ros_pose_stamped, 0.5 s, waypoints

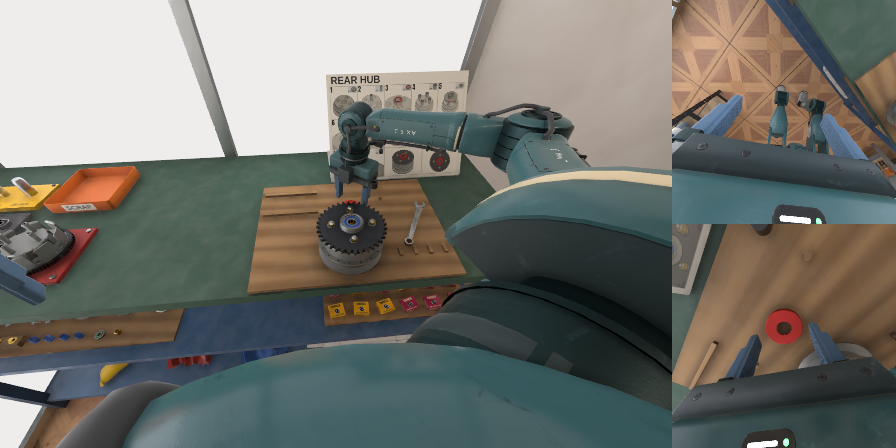R 469 -396 51, 0 0 -100, -95 -30 0, 67. L 377 177 261, 0 0 -100, 0 -100 0, 110. Base. Head -38 47. Camera 92 -49 489, 54 -42 -73, -61 -79 0
right_pose: {position: {x: 0.4691, y: -0.3957, z: 0.0507}, orientation: {x: 0.807, y: -0.591, z: -0.001, w: 0.000}}
right_gripper: {position: 0.0671}
left_pose: {position: {x: 0.3774, y: 0.1768, z: 0.2610}, orientation: {x: 1.000, y: 0.001, z: 0.000, w: 0.000}}
left_gripper: {position: 0.1100}
base: {forward: 0.0000, left: 0.0000, turn_left: 0.000}
head: {pan: -0.662, tilt: 0.814}

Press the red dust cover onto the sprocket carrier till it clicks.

right_pose: {position: {x: 0.4687, y: -0.3965, z: 0.0265}, orientation: {x: 0.807, y: -0.591, z: -0.001, w: 0.001}}
left_pose: {position: {x: 0.3774, y: 0.1768, z: 0.2609}, orientation: {x: 1.000, y: 0.001, z: 0.000, w: 0.000}}
base: {forward: -0.0002, left: 0.0000, turn_left: 0.000}
head: {pan: -0.659, tilt: 0.813}
